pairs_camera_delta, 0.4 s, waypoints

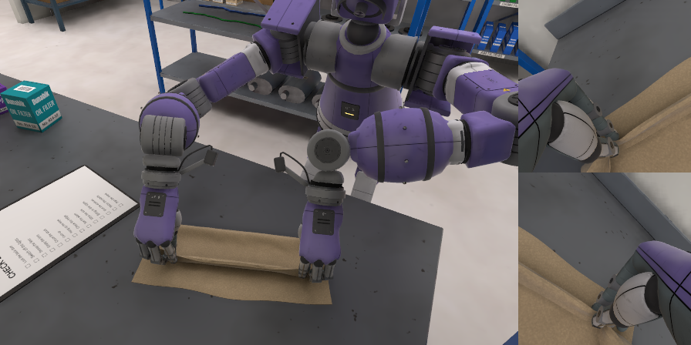R -165 153 639, -2 75 66, -11 65 -75, 0, tips 15 41 126, 21 52 126, 4 50 127, -13 47 121. L 86 177 619, -2 76 65, 11 -65 75, 0, tips 16 -38 125, 22 -51 126, 4 -47 125, -13 -47 122. Camera 564, 2 -76 -65

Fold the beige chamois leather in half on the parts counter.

R: position x=-1 y=+3 z=-1 rotation rx=-0.2 ry=+0.0 rz=+0.1 thumb thumb_x=+2 thumb_y=+21 thumb_z=-8 index index_x=-1 index_y=-13 index_z=-5 middle middle_x=+0 middle_y=-7 middle_z=-4 ring ring_x=+0 ring_y=+0 ring_z=+0 | L: position x=+0 y=+3 z=-1 rotation rx=-0.1 ry=-0.1 rz=+0.1 thumb thumb_x=+1 thumb_y=-20 thumb_z=-7 index index_x=-2 index_y=+11 index_z=-4 middle middle_x=+1 middle_y=+3 middle_z=-2 ring ring_x=+0 ring_y=+0 ring_z=+0
